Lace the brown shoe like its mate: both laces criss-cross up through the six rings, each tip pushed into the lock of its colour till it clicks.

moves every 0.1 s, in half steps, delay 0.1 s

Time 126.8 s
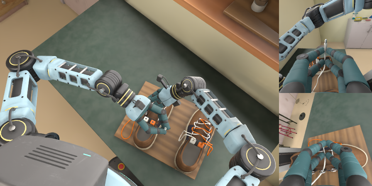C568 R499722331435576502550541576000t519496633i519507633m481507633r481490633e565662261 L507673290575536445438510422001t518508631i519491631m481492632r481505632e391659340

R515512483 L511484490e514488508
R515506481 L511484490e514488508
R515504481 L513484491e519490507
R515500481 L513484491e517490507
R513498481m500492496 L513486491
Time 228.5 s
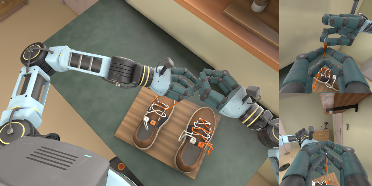C568 R534638316428498569568511572000t519495630i519508630m481510631r481494632e580644202 L529653316594534489494484401001t519508631i519491631m481494632r481506632e406654343

hold
Rt500500499i500498499m500495498r500505498
Rt500495500i500503500m500499499r500499499
Rt500489501i500509501m500503500r500494500
Rt500488501i500511501m500504500r500492500
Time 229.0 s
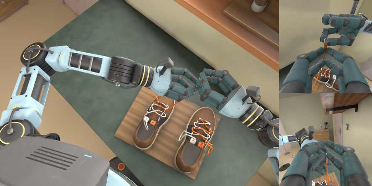C568 R534638316428498569568511572001t519492630i519509630m481510631r481493632e580644202 L529653316594534489494484401001t519508631i519491632m481494632r481506632e406654343

Rt500492501i500507501m500504500r500493500 Li500507497m500508497r500492496
Rt500498500i500503500m500502500 Lt500495498
Ri500499500
Rt500502500 Li500508497m500509496
R499498496 Lr500492496
R504498491i500499500 Lr500491496
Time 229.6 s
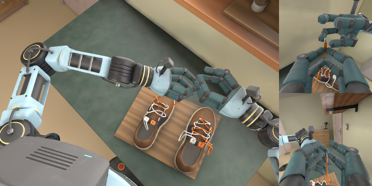C568 R534638316428498569568511572017t519484631i519516631m481514631r481486631e580644202 L529653316594534489494484401001t519508631i519491631m481494632r481505632e406654343

R513496483t500501500i500499500 L499496498
R524498473499500498500 L499492498i500508496m500509496
R527504468492500492500t500496500i500504500m500505500r500495500 L501482496t500494498i500509496m500510496
R525518467482500481500 L505470497
R515534473471500470500t500497500i500503500 L507460496r500490496
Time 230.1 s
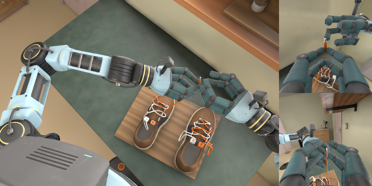C568 R537638312428501569569511572018t519483631i519517631m481516631r481483631e579644198 L529652316594534489494484401001t519508631i519491631m481494632r481506632e407654343

R508550479461500459500 L507456496
R504558485454500455500 L507456496m500510495
R501560488453500452500 L505460495t500494497i500510496r500490495
R495556497459502458500e509488536 L503470497m500511495r500489495e512488503
R486548507469502469500 L501482498e501486502
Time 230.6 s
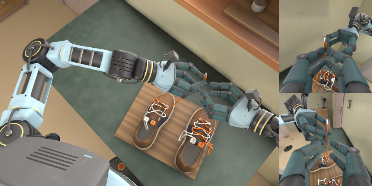C568 R539649308432539563571512569022t519481631i519519631m481519631r481481631e579642198 L531644315593534489494484401000t519508631i519491631m481494632r481506632e410650344

R475540518480502480500
R467536524
R466528526 Lt500493497i500511495
R472522521
R480514513501500498500t500506500i500494500m500494500r500506500
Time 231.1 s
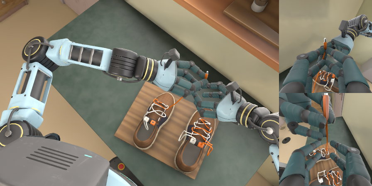C568 R535658312438553558573512567022t519481631i519519631m481519631r481481631e581642205 L532642315594534489495484402000t519508631i519491631m481494632r481505632e411648344

L497498497
Rt500506500i500494500m500494500r500506500
Rt500506500i500494500m500494500r500506500
Rt500506500i500494500m500494500r500506500
Rt500506500i500494500m500494500r500506500
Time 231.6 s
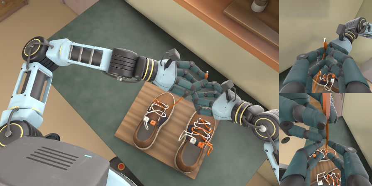C568 R533659313438553558573511567006t519489631i519511631m481512631r481488632e581642207 L532642315594534489494484401000t519508631i519491631m481494632r481505632e411647344

Rt500506500i500494500m500494500r500506500
Rt500506500i500494500m500494500r500506500
Rt500507499i500493499m500494499r500506499
Rt500504498i500496498
R496500499t500507497i500491496m500493497r500508497
Ri500490496
hold
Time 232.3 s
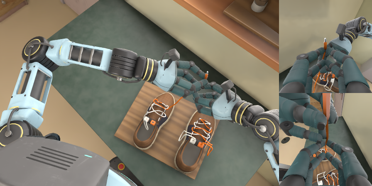C568 R533659314438553558573511567000t519494632i519508633m481506632r481494632e581642207 L532642315593534489494484401000t519508631i519491631m481494632r481505632e411647344

Rm500493497
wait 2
R496504499496502501500 L498504501495498503500
R494508498491504502500 L499510504488498507500
R492518498482508506500 L499522510475498516500
R491528496475512508500 L502532515464496526500
R489538495466516510500 L503544521452496535500
R487544494462518511500 L504554526444494541500
